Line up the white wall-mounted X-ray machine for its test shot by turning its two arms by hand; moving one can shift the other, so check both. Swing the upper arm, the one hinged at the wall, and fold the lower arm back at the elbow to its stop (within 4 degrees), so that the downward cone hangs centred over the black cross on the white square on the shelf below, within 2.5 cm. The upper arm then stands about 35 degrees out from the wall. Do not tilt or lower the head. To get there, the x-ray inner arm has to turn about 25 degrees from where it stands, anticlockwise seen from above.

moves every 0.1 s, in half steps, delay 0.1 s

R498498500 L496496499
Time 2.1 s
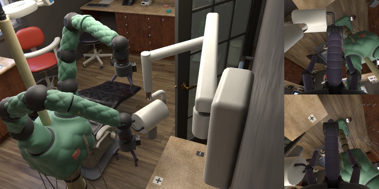C537 R465740445500600500458500409102e389636440 L466681509500600500458500409102e402612569

L501488492499502492500
L511474482499502480500
R496496499 L521456469499504467500
L529438458499504457500
L536424451498504451500
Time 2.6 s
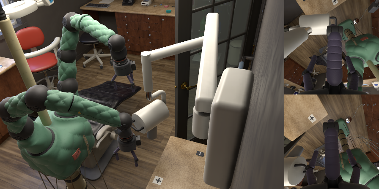C537 R465740445500600500458500409102e389636440 L469676505514599500457506410102e400612569

L543414446496504449500
L551408448494504448500
L557402449494502448500
L562400456494502448500
L569398465495500446500
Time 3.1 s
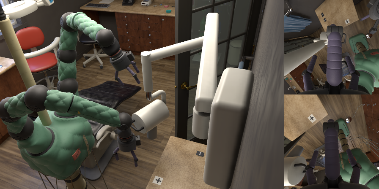C537 R465740445500600500458500409102e389636440 L480658495547588497459519411102e399611567

L577398478497500447500
L585398490499498447500
L591400501499498447500
R498498502 L597404512501496447500
L604410523501496445500
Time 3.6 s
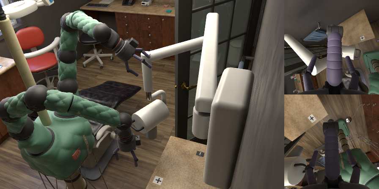C537 R465740445500600500458500409102e389636440 L498639493575566497469531410102e400611564

L609414530503496446500
L614422535503496446500
L617430540503496448500
L619440542503498448500
L620448544505500448500
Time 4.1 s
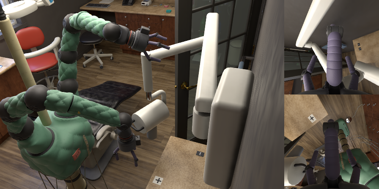C537 R465740445500600500458500409102e389636440 L521624500594535500485541410102e404612563

L621456542506504450500
L619462542507508455500
L614470537507510461500
L608478532508510467500
L602486521506508477500
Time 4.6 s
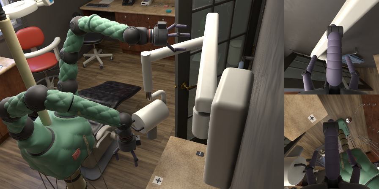C537 R465740445500600500458500409102e389636440 L545616507600506497495548413102e413616560

L595492512
L585498504
L575500500
L561502498
L549502498
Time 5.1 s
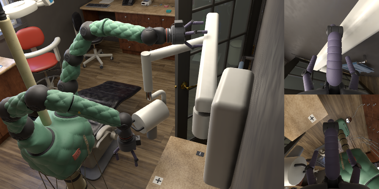C537 R465740445500600500458500409102e389636440 L563616508600500495495550414102e425622554

L536502500
L524500500
L512498500
hold
hold
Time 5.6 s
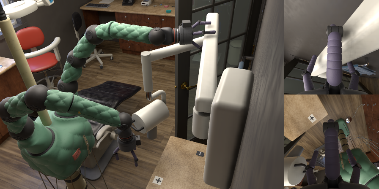C537 R465740445500600500458500409102e389636440 L569616508600500495495550414102e430625552

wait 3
R496496499 L496496499
R494494499 L492494499
hold
L492494499
hold
hold
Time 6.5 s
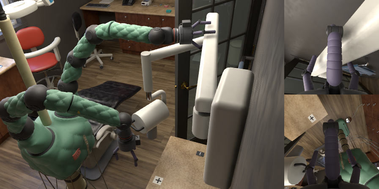C537 R465740445500600500458500409102e388636440 L569616508600500495496550414102e430624552

hold
R498488502498494488500 L496498499500500500460
R497478506496488477500 L496500499500500500460
R496468510496484465500 L494500499500500500460
R494462513495482459500 L492500501
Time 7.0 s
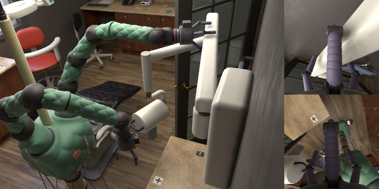C537 R465738446509600499462502408102e383633440 L569617508600500495495550413102e430625552

R491456517495480455500
R489450520496480453500 L496500499500500500460
R484446522498480453500 L496498499500500500460
R480442525500482451500 L496496499500500498490
R475440526502482452500 L490496500500498498490
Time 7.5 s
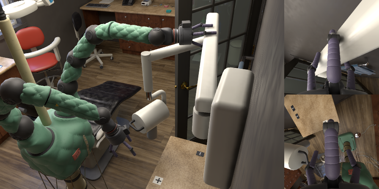C537 R463728449541591500477510403102e365625441 L569617508600500495495550413078e430625552

R471436528502480452500 L481496503500496498490
R465432529502480454500 L464496508500492500500
R460428532502478454500 L445498513500486500500
R456424535502478454500 L424498516500482500500
R453424537504478454500 L408498517500478500500
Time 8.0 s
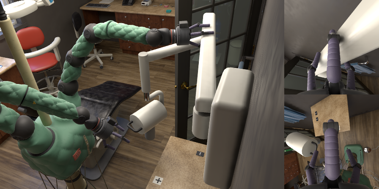C537 R457715455568573508495516401102e342622442 L563617510600500501501550413078e425622554

R453422537504478454500 L400498516500476500500
R453422539504478454500 L398498514500476500500
R453422541504476454500 L399498510500476500500
R453420541504476454500 L399498508500476500500
R452420545504474454500 L400498504500476500500
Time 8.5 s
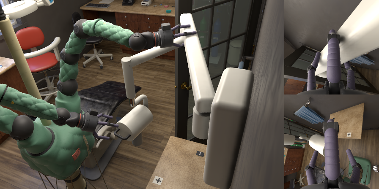C537 R448700463585548522516516403102e325619442 L542617513598500518516550415078e414617557

R450418544504474454500e439504514 L398498501500476500500
R450420546503474456500 L405498499500478500500
R453420549501472456500 L414496496500480500500
R459424552501472456500 L430496495500484500500
R467428553501472458500 L444496495500488500500
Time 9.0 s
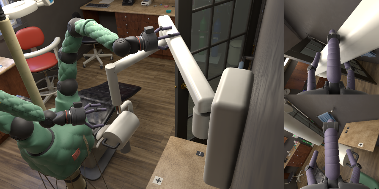C537 R439684472590520538537509408102e313620445 L524617512594500534529550419078e409615557

R479436553501474460500 L460496497500492500500
R494446552500476465500 L472496497500494500500
R520462550500484476500
R544480550 L490496500
R557490546
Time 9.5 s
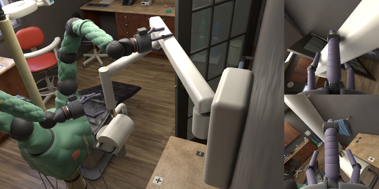C537 R439674482586501551551500414102e318621444 L519617511592500538533550420078e407615556

R556496542
R547498534
R536498528
R525498520
R516498515
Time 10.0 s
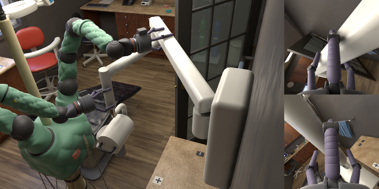C537 R449674489586500551551500414102e329621443 L519617511593500538533550420078e407615556

hold
hold
R498498502
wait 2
R498496502500500500460
R498496502500500500460
R498496502500500500460
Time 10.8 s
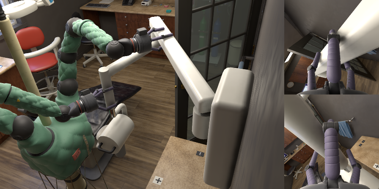C537 R451674490586500551551500414102e330621443 L519617511593500538533550420078e407615556

R496498501500500500460
R496498501500500500460
R496498501500500500460
R496498499500500500490
R496498499500500500490
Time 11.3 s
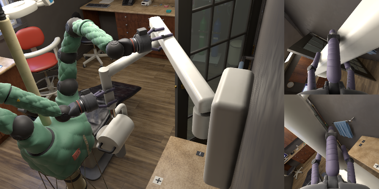C537 R451674490586500551551500414067e330621443 L519617511593500538533550420078e407615556

R500498498500498500490
R505498493500496500500
R519496483500490498500
R533496473500486498500
R553496460500480498500
R571496451500474500500
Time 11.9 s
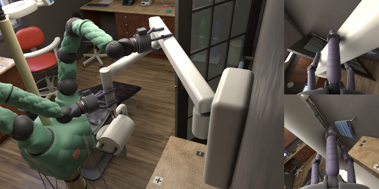C537 R454674488583500556556500417067e337620441 L519617511593500538533550420078e407615556

R586496445500470500500
R597496443500468500500
R604496446500468498500
R607496451500470498500
R608496457500470498500
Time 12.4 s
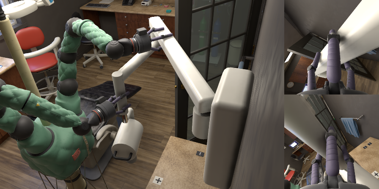C537 R471674477567500574574500433067e362624433 L519617511593500538533550420078e407615556

R609494463500470498500
R605496469500472498500
R597496475500476498500
R584496483500480498500
R569496489500484498500
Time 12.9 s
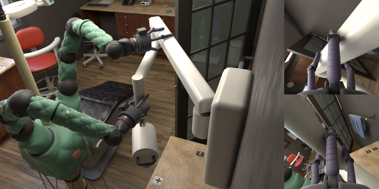C537 R492674471547500588588500453067e387637428 L519617511593500538533550420078e407615557

R554496493500490498500
R537496496500494498500
R523496498500498500500
R512496500
hold
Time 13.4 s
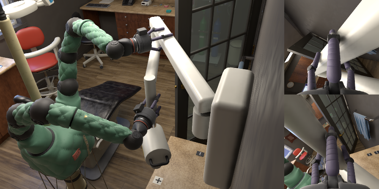C537 R501674469538500592592500462067e396644429 L519617511593500538533550420078e407615557

hold
hold
R500496500500504500535 L496496501500500500524
hold
hold
hold
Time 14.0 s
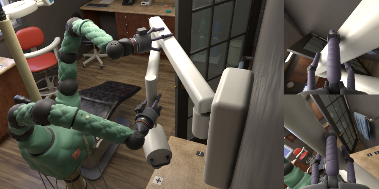C537 R502674469539500592592500461075e397644429 L519617511593500538533550420089e407615557

hold
R496496501 L496498499
hold
hold
R495496493 L488496498
R489496480 L475496492
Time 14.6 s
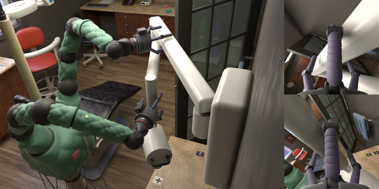C537 R502674469540500592592500460102e396644429 L519617511593500538533550420102e407615557

R481496454 L450492484
R469496428 L424490471
R459496406 L403484464
R450496395 L391478458
R450498397 L391468458
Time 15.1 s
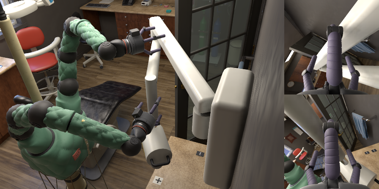C537 R498674458540500592592500460102e392644423 L507616506593500537533550420102e402614558

R455498405 L401460463
R462498425 L418460470
R471496444 L438464480
R480496464 L458474487
R487496480 L473482493
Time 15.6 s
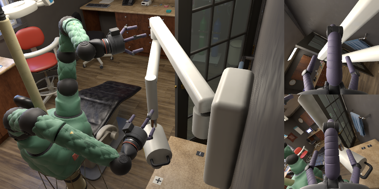C537 R490674440540500592592500460102e389645416 L490609499593500537533550420102e398612557

R494498489 L484488497
hold
hold
R497496504
hold
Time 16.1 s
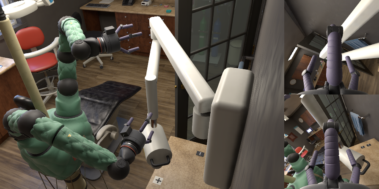C537 R489674438540500592592500460102e388646416 L487607498593500538533550420102e398612557

hold
hold
hold
R497496506 L499498506
hold
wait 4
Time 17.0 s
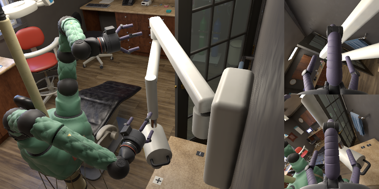C537 R489674438540500592592500460102e388645416 L488607499593500538533550420102e398612557

hold
hold
L497496504
hold
hold
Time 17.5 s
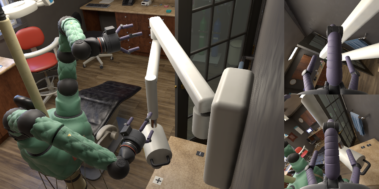C537 R489674438540500592592500460102e388645416 L488607499593500538533550420102e398612557

hold
hold
hold
hold
hold
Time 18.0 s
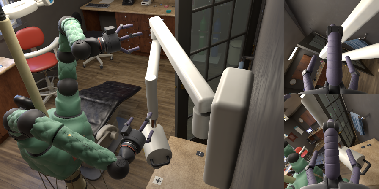C537 R489674438540500592592500460102e388645416 L488607499593500538533550420102e398612557

done
